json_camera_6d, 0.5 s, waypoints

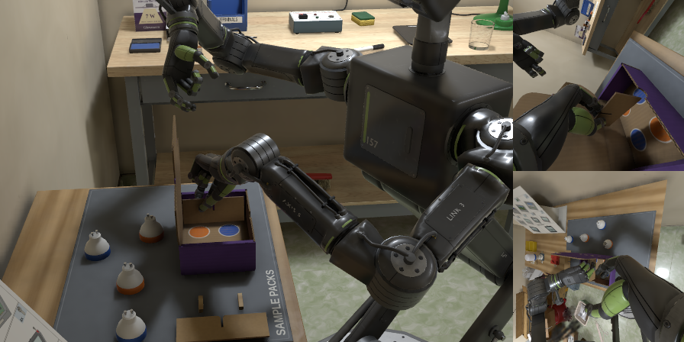R -111 -162 1206, 63 65 -43, -62 75 22, 63, tips 15 8 124, 24 85 125, 7 86 125, -10 40 66, -22 39 60. L -103 61 1185, -50 73 47, 16 61 -78, 0, tips 15 -39 124, 25 -51 126, 6 -54 125, -10 -43 57, -22 -42 52. Base. Camera 754, 0 -87 -50
{"right": {"position": [-0.111, -0.162, 1.206], "rotation": [-0.466, -0.129, -0.875, -0.624, 0.750, 0.221], "gripper": 0.063, "thumb": [0.015, 0.008, 0.124], "index": [0.024, 0.085, 0.125], "middle": [0.007, 0.086, 0.125], "ring": [-0.010, 0.040, 0.066], "little": [-0.022, 0.039, 0.060]}, "left": {"position": [-0.103, 0.061, 1.185], "rotation": [0.850, 0.317, 0.420, 0.158, 0.607, -0.779], "gripper": 0.000, "thumb": [0.015, -0.039, 0.124], "index": [0.025, -0.051, 0.126], "middle": [0.006, -0.054, 0.125], "ring": [-0.010, -0.043, 0.057], "little": [-0.022, -0.042, 0.052]}, "base": [0.000, 0.000, 0.000]}

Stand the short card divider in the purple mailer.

{"right": {"position": [-0.111, -0.162, 1.206], "rotation": [-0.466, -0.130, -0.875, -0.623, 0.750, 0.221], "gripper": 0.063, "thumb": [0.015, 0.008, 0.124], "index": [0.024, 0.085, 0.125], "middle": [0.007, 0.086, 0.125], "ring": [-0.010, 0.040, 0.065], "little": [-0.021, 0.039, 0.060]}, "left": {"position": [-0.103, 0.100, 1.207], "rotation": [0.849, 0.318, 0.421, 0.158, 0.608, -0.778], "gripper": 0.000, "thumb": [0.016, -0.048, 0.121], "index": [0.023, -0.046, 0.124], "middle": [0.006, -0.050, 0.123], "ring": [-0.010, -0.043, 0.056], "little": [-0.021, -0.041, 0.051]}, "base": [0.000, 0.000, 0.000]}
